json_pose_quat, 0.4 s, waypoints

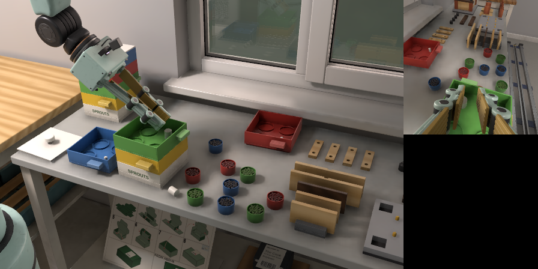R 544 -137 162, 10 -73 -67, -99 -12 -2, 26. Base. Camera -321 -714 739, 76 39 -52, 44 -90 -3
{"arm": {"position": [0.544, -0.137, 0.162], "rotation": [0.263, 0.683, -0.608, 0.308], "gripper": 0.026}, "base": [0.000, 0.000, 0.000]}

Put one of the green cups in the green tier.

{"arm": {"position": [0.510, -0.192, 0.175], "rotation": [0.187, 0.608, -0.753, 0.167], "gripper": 0.050}}
